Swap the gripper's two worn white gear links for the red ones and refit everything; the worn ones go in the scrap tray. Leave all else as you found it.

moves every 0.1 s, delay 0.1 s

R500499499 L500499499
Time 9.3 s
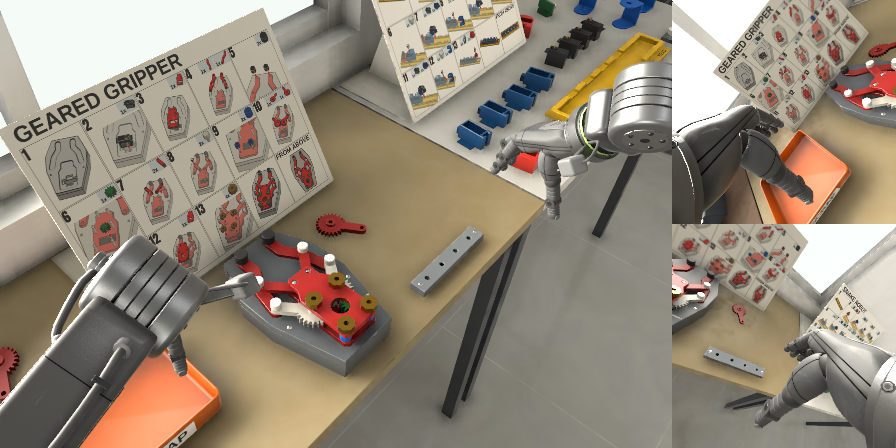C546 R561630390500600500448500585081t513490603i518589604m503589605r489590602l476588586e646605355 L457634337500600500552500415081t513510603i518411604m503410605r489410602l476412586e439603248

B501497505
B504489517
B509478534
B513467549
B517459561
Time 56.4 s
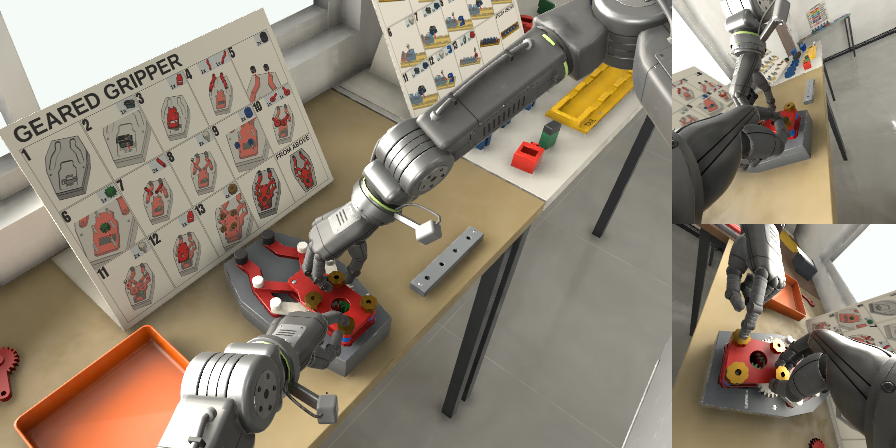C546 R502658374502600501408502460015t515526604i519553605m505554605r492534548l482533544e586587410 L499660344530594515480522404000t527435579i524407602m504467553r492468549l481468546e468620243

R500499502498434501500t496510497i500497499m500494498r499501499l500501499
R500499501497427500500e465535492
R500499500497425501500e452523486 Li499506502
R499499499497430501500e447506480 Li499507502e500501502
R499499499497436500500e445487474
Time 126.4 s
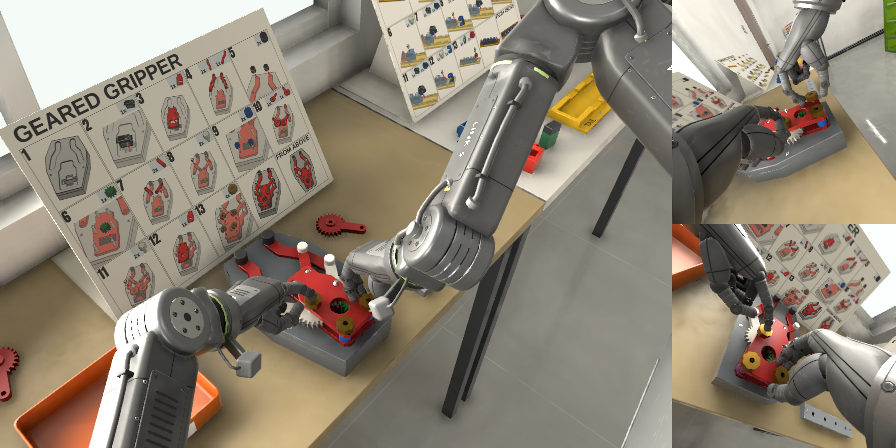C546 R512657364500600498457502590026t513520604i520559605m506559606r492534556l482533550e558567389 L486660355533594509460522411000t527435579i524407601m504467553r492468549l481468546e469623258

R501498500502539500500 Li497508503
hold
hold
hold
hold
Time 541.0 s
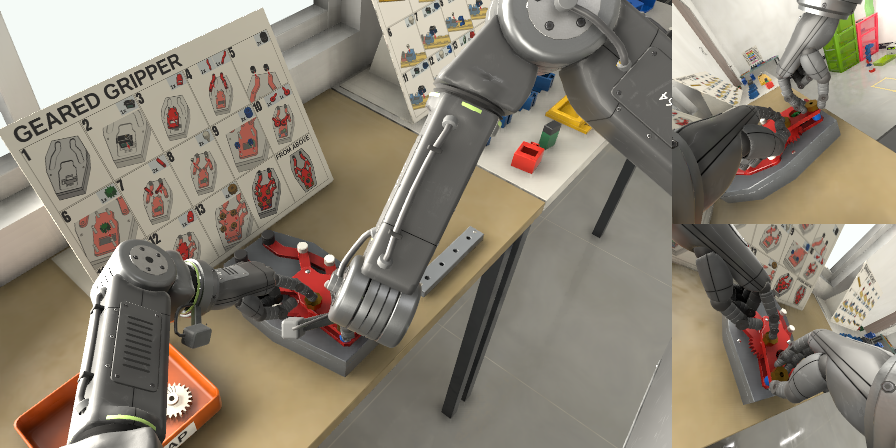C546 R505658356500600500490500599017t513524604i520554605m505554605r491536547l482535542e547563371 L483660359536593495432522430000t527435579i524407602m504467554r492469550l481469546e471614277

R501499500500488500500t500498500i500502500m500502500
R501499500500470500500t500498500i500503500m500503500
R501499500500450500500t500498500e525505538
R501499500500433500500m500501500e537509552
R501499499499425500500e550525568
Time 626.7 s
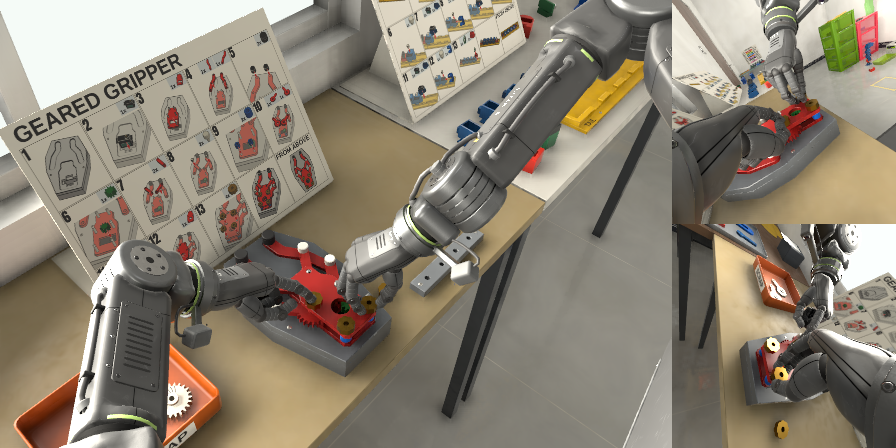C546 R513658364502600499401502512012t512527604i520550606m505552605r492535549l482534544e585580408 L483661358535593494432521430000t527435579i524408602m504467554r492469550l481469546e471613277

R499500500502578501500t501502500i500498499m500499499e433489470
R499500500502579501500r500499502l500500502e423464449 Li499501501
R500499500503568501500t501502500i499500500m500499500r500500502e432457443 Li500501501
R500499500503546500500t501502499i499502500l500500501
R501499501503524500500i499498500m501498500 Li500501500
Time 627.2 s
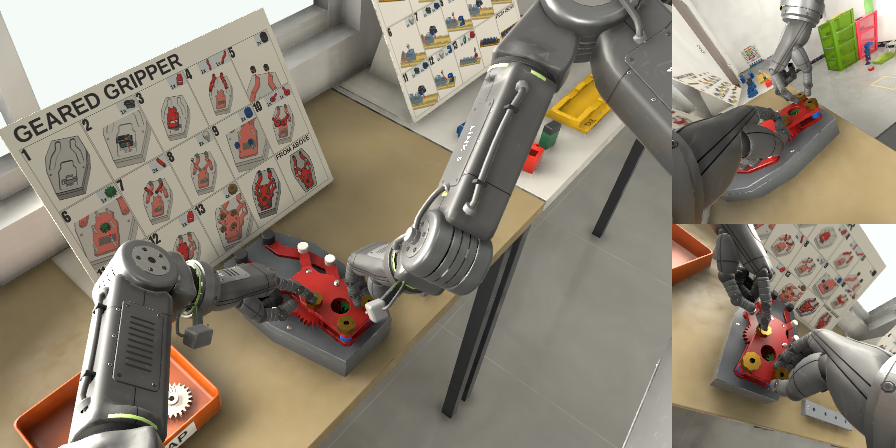C546 R512658364500600499454501589013t513527604i520551605m505554605r492534553l482534547e562570392 L483661358535594494432521430000t527435579i524406602m504467554r492469550l481469546e471613277

Rr500500501l501500501 Li500501500
Rt500501500 Li499502500
Ri500499500 Li499502501
R501500499e498498498
R501500499500501500500e497496495 Li499502501
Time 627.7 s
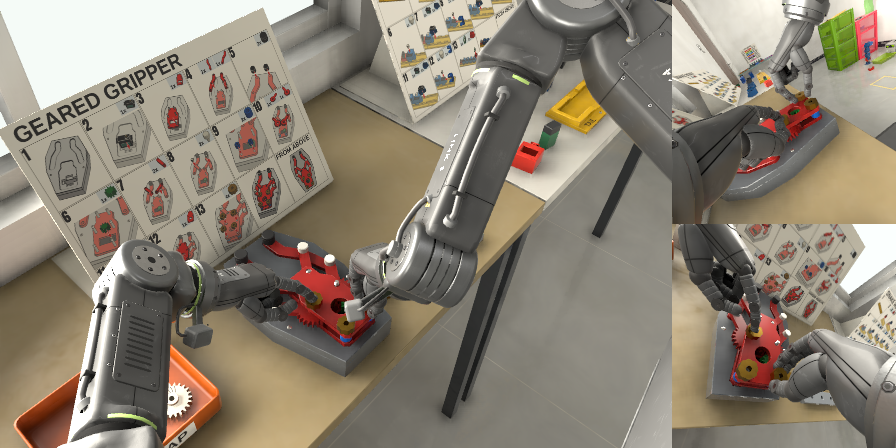C546 R512658365500600500461500592015t513525605i520551606m506553606r492534553l483533548e559569390 L483661358535594494432521430000t527435579i525407601m504467554r492469550l481469546e471613277

R501500499500504500500e495493492
R501500499500509500500e492491487
R500500499500514500500e488488481
R501500500500524500500t500501500i499502500m499500500e484488475
R500500500500533500500i499499500m500499500e480487469
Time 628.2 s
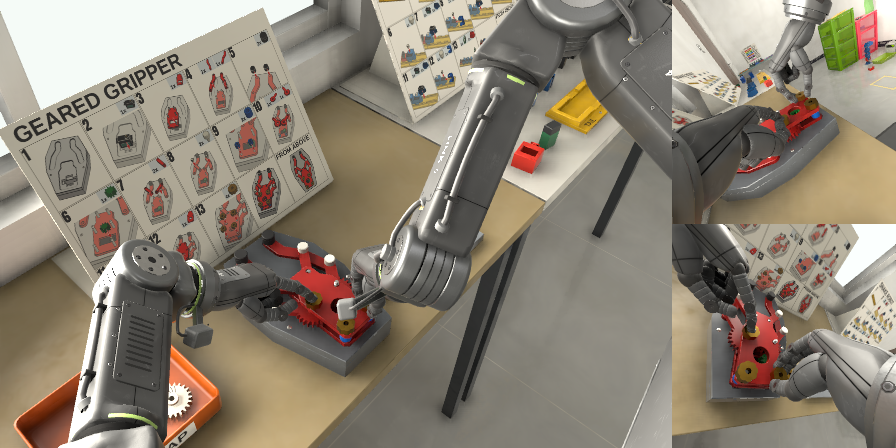C546 R513658365500600500479500598013t513526604i520551606m505552605r492534554l483534548e556565384 L483661358534594494432521430000t527435579i524407602m504467554r492469550l481469546e471613277

R501500499500529500500i500502500m500500499l500499501
R500500499i500499499m500499499
Rt500502500i500497500m500499500
Ri500497499
hold
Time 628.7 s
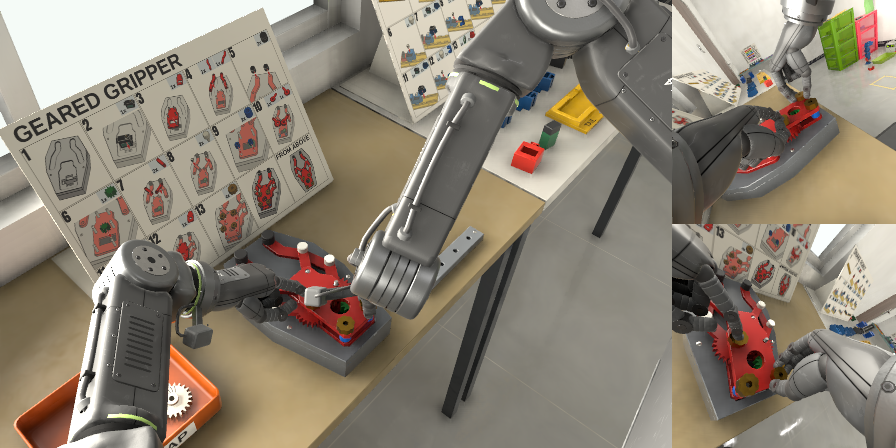C546 R512658365500600500500500600013t513526605i520550606m505552605r492534554l482533549e552563378 L483661358534594494432521430000t527435579i524407602m504467554r492469550l481469546e471613277

Rt500502499
Ri499498500
hold
R501500500
hold
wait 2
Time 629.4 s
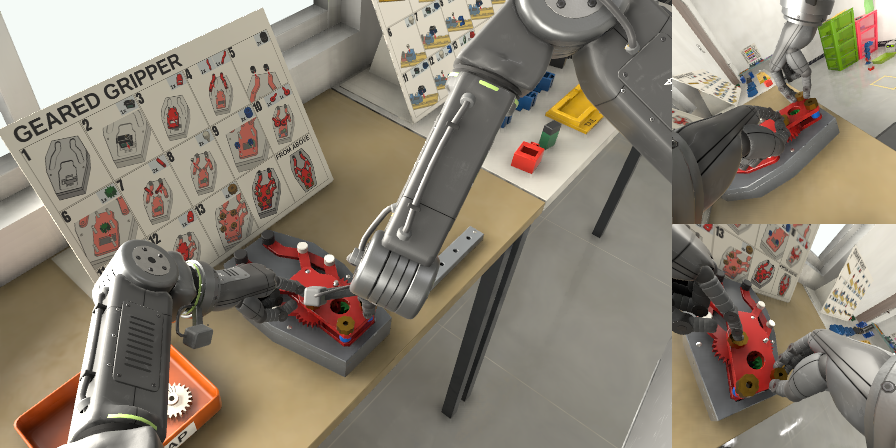C546 R512658365500600500500500600013t513526604i520550606m505552605r492534554l482533549e552563378 L483661358534594494432521430000t527435579i524407602m504467554r492469550l481469546e471613277

hold
hold
hold
hold
Rt499502500i500498500
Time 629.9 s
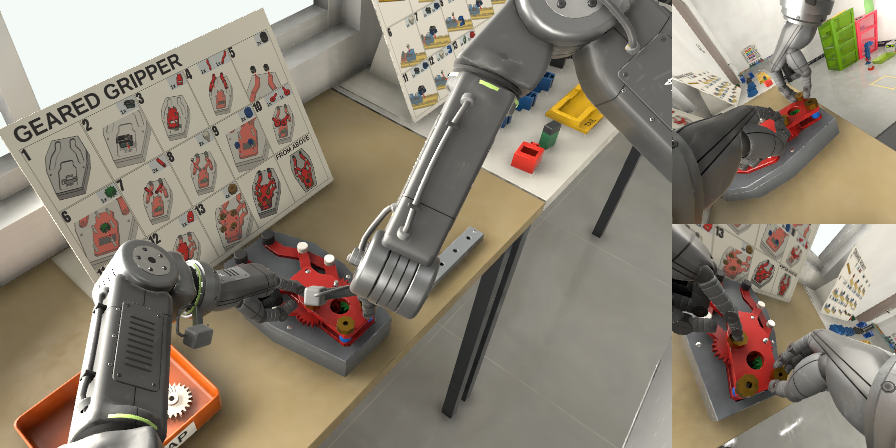C546 R512658365500600500500500600013t513526604i520550606m505552605r492534554l482533549e552563378 L483661358534594494432521430000t527435579i524407602m504467554r492469550l481469546e471613277

Rt500499500i500501500m500500499
Rt500499500i500503500m500501500
Rt500496500i499506500m500504500r500500501
R501501500t499494499i499508499m500507500 Li500501500
Rt499496500r500500501l500500501
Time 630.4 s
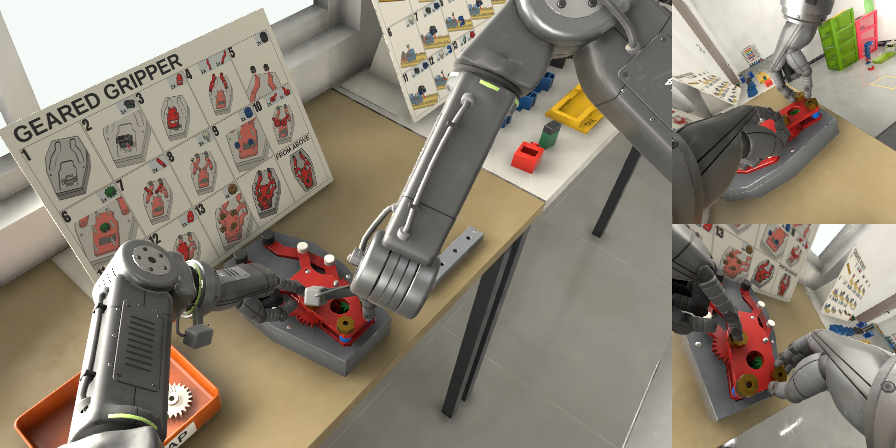C546 R512658365500600500500500600024t513520604i520557605m505557605r492534554l482532549e552563378 L483661358534594494432521430000t527435579i524408601m504467554r492469550l481469546e471613277

Ri500504500
Rr500500501
R501496500e500496497
R501490499 Li499501501
R503485503500496500500 Li499502501
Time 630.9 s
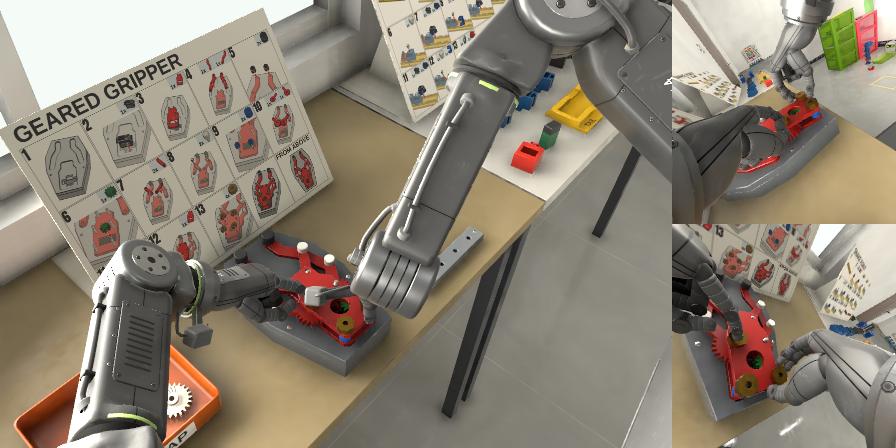C546 R513656365500600500499500600028t513519605i520560606m505560605r492534555l482533550e553562378 L483661358534594494432521430000t527435579i525407602m504467554r492469550l481469546e471613277

R505482509500488500500
R508483518500479500500 Li499501501
R511487526500474500500
R514495530500473500500
R514504530500473500500
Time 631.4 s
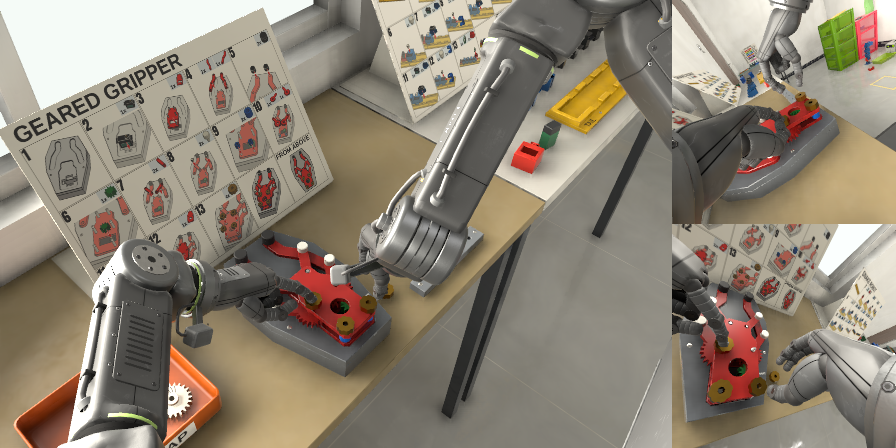C546 R515651372500600500474500597028t513519605i520560606m505560605r492534555l482533550e564557385 L483661358535594494432521430000t527435579i524408602m504467554r492469550l481469546e471613277

R514513528500473500500e537515536
R513519526500472500500e540529542
R511525521500472500500e539541544
R508532515500470500500e536549541 Li499499500
R504534508501473500500e527549533
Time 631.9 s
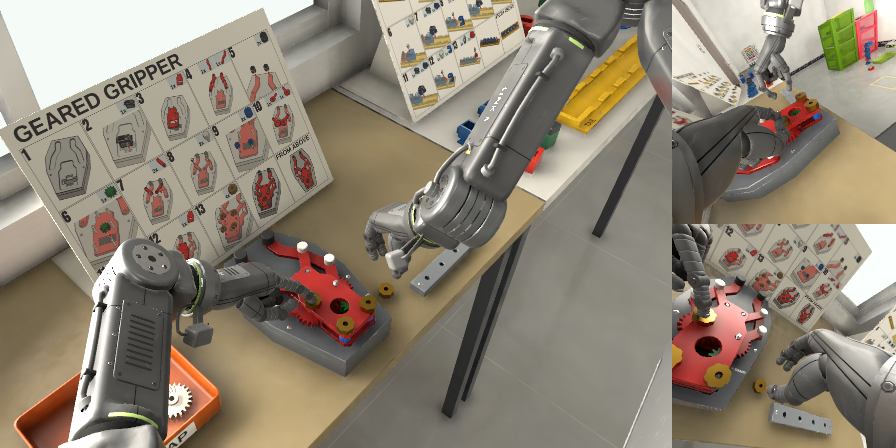C546 R520661382501600500436501577028t513519605i520560606m505560605r492534555l482533550e579567401 L483661359534594494432521430000t527435579i525409602m504467554r492469550l481469546e471613277

R502531503501480501500e520546525 Li498499500
R501523501501488501500e512535516 Li498498500
Re507522509
hold
R500501499
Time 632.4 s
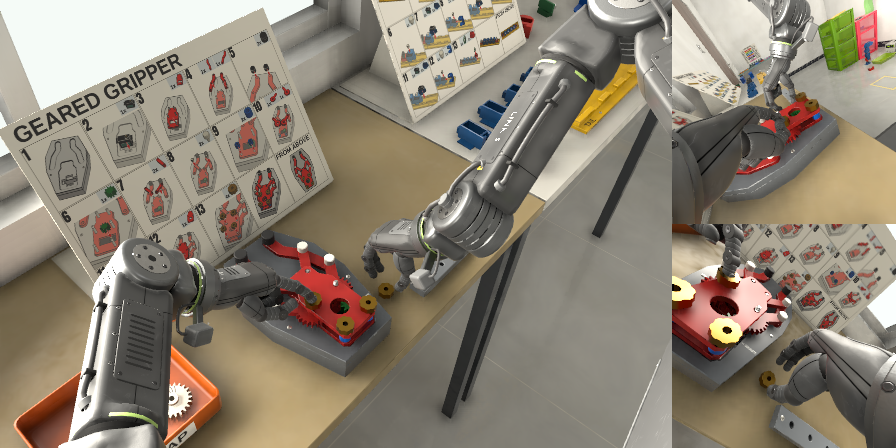C546 R520668383500600501425500567028t513519605i520560606m505560605r492534555l482533550e584580408 L484661359535594494432521430000t527435579i524409602m504467554r492469550l481469546e471613277

R500500499 Li498497499
hold
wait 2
Li498497500
R500499499
hold
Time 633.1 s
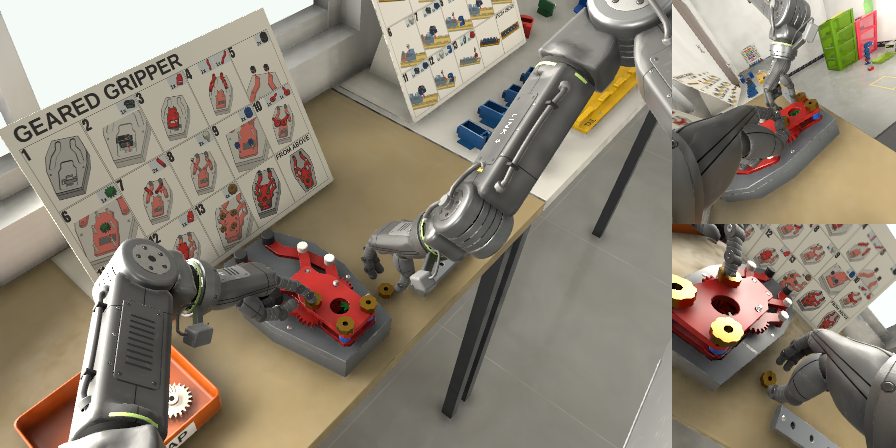C546 R520668383500600501425499567028t513519605i520560606m505560605r492534555l482533550e585580408 L483661358535594494432521430000t527435579i524409602m504467554r492469550l481469546e471613277

hold
hold
R499506498499500500500e499509502
R499511497e501518505 Li499495498
R499516498e501524506
R499515499e499522504 Li499495498
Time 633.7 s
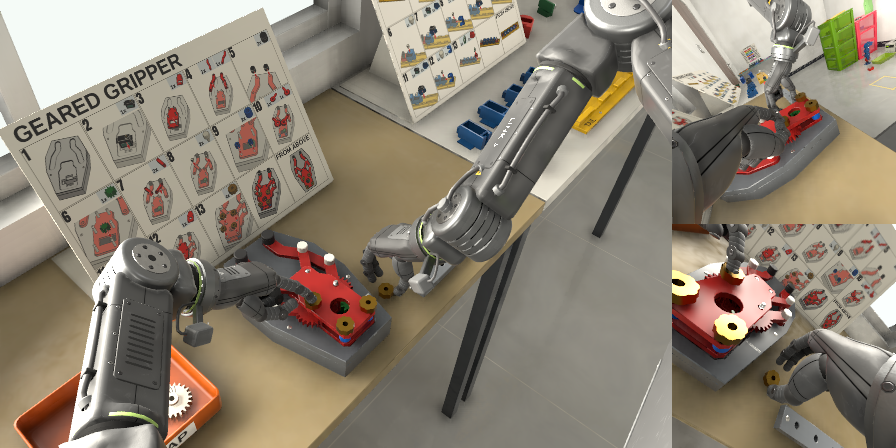C546 R520671382500600500426500567028t513519605i520560606m505560605r492534555l482533550e585584409 L483661358534594494432520430000t527435579i524408602m504467554r492469550l481469546e471613277

R500511499500500500500e501515504 Li498495498
hold
Li498496499
Li498496499
hold
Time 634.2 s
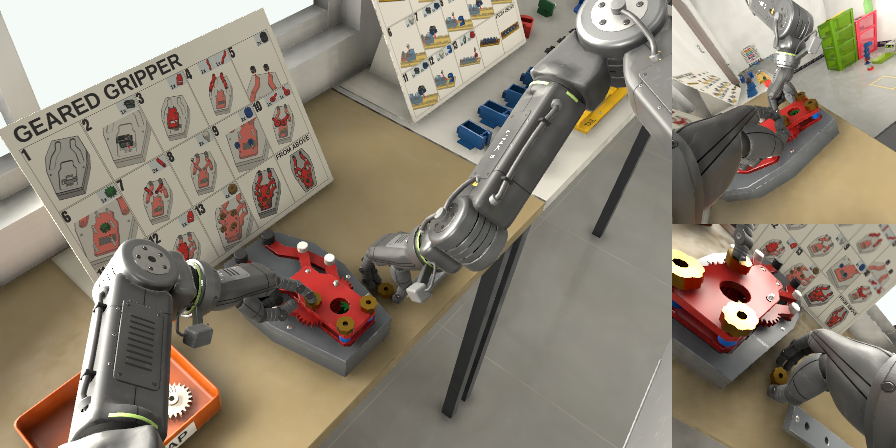C546 R520674382500600500426500567028t513519605i520560606m505560605r492534555l482533550e585588410 L483661358534594494431520430000t527435579i524408601m504467554r492469550l481469546e471613277

Li498497500
Rt500506500i500494500m500495500
Li499496499
Ri500494500m500495500
Rt500504499i500497499m500499499
Rt501508498i500496499m500497499r500500499l500501499 Li499495499
Rt501513496i499494498m500495498r500500497l501500498 Li499495499
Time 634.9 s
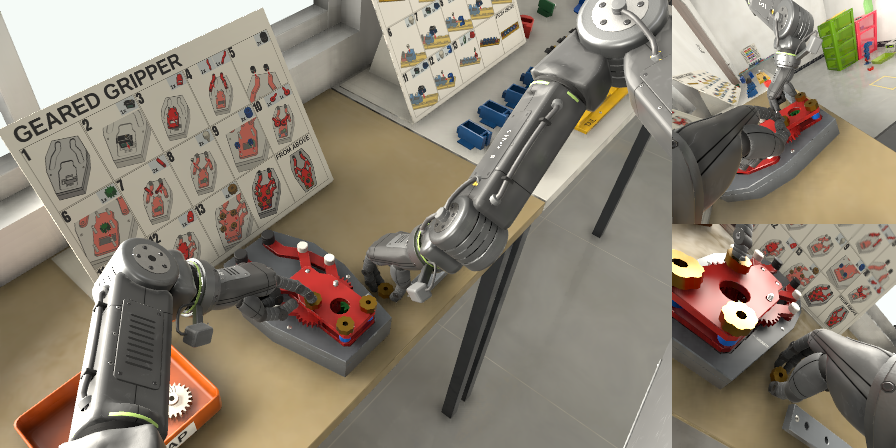C546 R520674382500600500426500567018t513524605i520554605m505555605r492534555l482533550e585588410 L483661358534594494432520430000t527435579i524408602m504467554r492469550l481469546e471613277

Rl501500498
Ri499494498m500495498r500500498l501500498 Li498494498
Rr499500498l500500498
Rr499500498l500500498
Rr500500498l500500498 Li499493498
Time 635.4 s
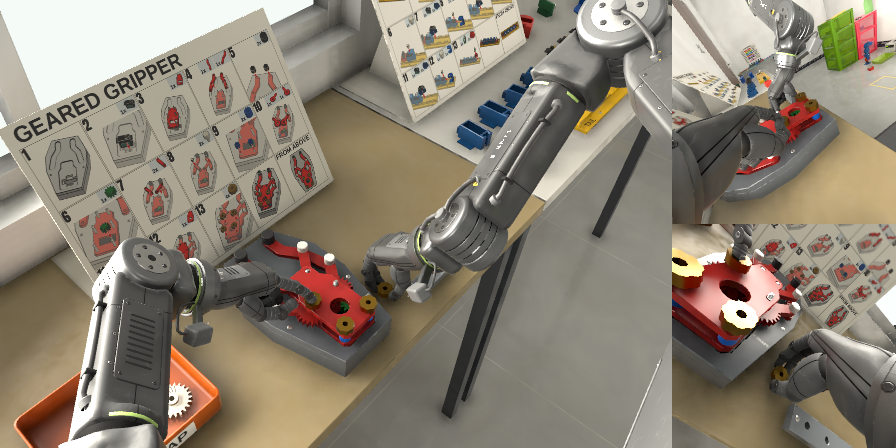C546 R520674382500600500426500567016t513526604i520554605m505554605r492534552l483533547e585588410 L483661358534594494431520430000t527435579i524409602m504467554r492469550l481469546e471613277

hold
Rr500500498l500500498 L500495499i499493497
R500498499 L502491498500498500500
R500493500500499500500e505501501 L507488493500492501500i498491496
R500487500500497500500r500501498l500501499e514505504 L515488487500484502500
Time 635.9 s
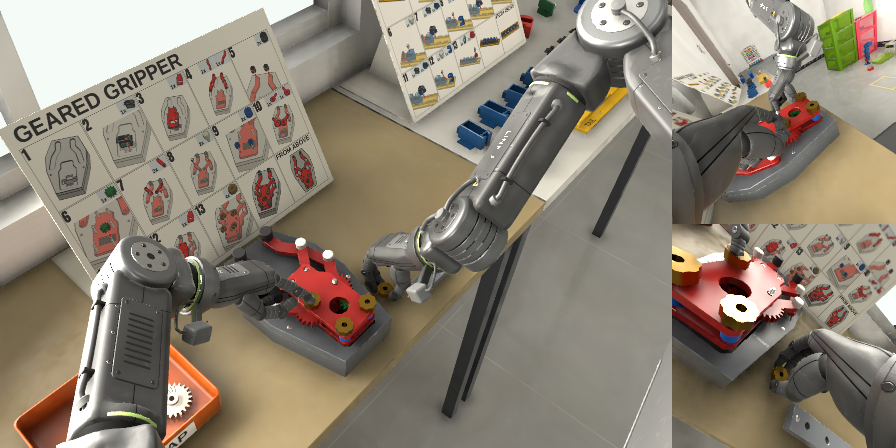C546 R520674382500600500426500567016t513526604i520554605m505554605r492534549l482533544e585588410 L483659358534594494432520430000t527435579i523413605m504467554r492469550l481469546e470612275

R500480499500486500500e530508508 L524491478501476502500
R501475498500474500500e541512508 L530493471501471502500i502489494
R501472499500464500500e548512507 L534496468502469501500i504489494
R501471500500460501500 L534497468503469500500i503490494
R500471501500458501500 L528502474504474498500i503491494
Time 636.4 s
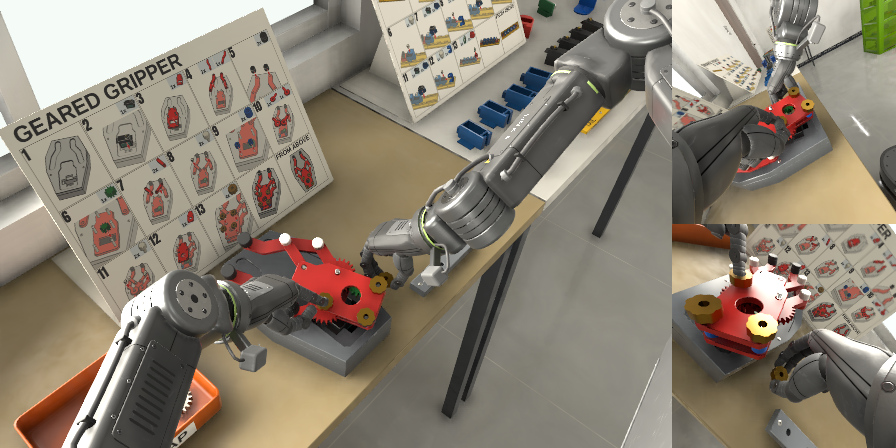C546 R520665382501600500410501544016t513526604i520554605m505554605r492535547l482534543e600592412 L493657350529596505459517410000t527435579i521407603m504467554r492469550l481469546e465603254

R499472500500458501500e529492499 L521507481503482497500i503494495
R494474498499459501500e515490498 L513511489502490497500i503494495
R489478495499460501500 L507511494i504494494
R484480493499461502500 L503508498i503494495
R481482491499461502500 Li502497497
